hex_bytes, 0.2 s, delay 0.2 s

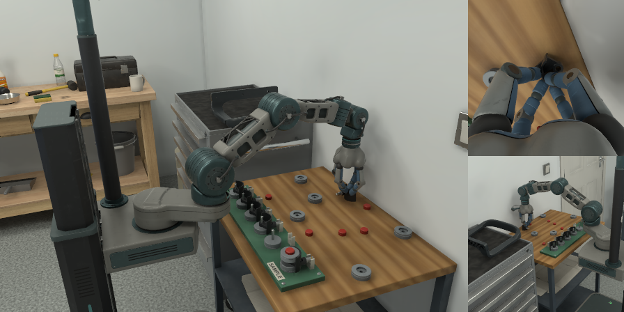R 370 664 1264, 0 100 1, 55 1 -84, 25, tips 0 -22 158, 9 0 157, 0 22 158, -7 0 156. Base. Camera 714, -1 39 92, 100 3 0

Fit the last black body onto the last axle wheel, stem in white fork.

79C81C6EB7E97F2773D708007CF8107F88007FB80084E8187D9800812800800800
